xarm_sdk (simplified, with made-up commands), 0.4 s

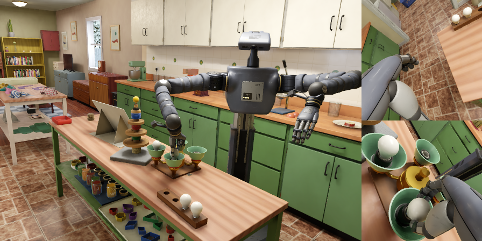R 400 -417 141, 0 0 -100, -99 14 0, 41, tips 15 18 124, 24 75 125, 6 74 126, -10 42 56, -22 41 51. L 574 142 317, 0 0 -100, -83 56 0, 96, tips 15 22 117, 21 -116 118, 4 -117 119, -12 -117 116, -28 -112 97. Base. Camera 1710 -279 663, -96 -8 -26, -9 100 3
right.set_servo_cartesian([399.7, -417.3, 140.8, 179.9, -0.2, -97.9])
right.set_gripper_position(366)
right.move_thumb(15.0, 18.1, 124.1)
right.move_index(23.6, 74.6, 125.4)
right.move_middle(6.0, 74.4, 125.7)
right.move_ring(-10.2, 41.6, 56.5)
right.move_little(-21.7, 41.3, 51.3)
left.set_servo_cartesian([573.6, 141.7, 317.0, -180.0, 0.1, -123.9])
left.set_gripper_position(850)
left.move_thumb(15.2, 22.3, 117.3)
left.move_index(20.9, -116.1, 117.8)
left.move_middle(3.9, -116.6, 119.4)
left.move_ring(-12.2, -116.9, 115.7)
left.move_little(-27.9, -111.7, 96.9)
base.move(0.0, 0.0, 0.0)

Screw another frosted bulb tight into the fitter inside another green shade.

right.set_servo_cartesian([399.7, -416.5, 141.1, 180.2, 0.0, -145.6])
right.set_gripper_position(233)
right.move_thumb(16.0, 28.1, 123.4)
right.move_index(22.9, 69.7, 124.7)
right.move_middle(6.0, 68.6, 123.6)
right.move_ring(-10.5, 41.6, 56.5)
right.move_little(-21.5, 41.9, 50.6)
left.set_servo_cartesian([573.4, 141.7, 317.1, -179.9, 0.1, -123.9])
left.move_thumb(15.9, 22.3, 116.9)
left.move_index(20.9, -116.5, 118.0)
left.move_middle(3.9, -116.6, 119.3)
left.move_little(-28.4, -113.3, 95.2)
